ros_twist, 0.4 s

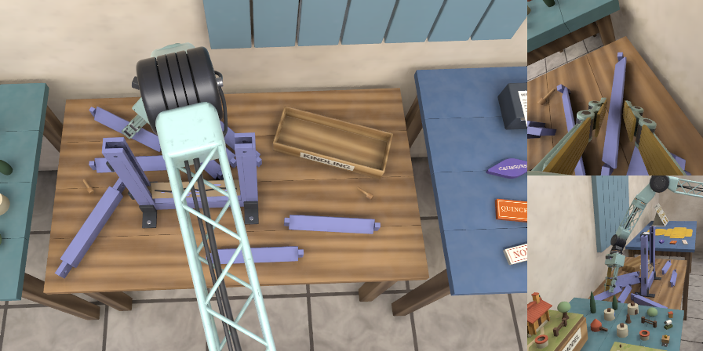R 991 212 48, 16 53 -83, 74 -63 -26, 37. Camera 215 -14 1428, 36 -8 -93, -22 -98 0

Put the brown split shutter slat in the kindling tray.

twist: {linear: {x: -0.062, y: -0.099, z: 0.135}, angular: {x: 0.11, y: 0.17, z: 0.20}}
gripper: {position: 0.021}
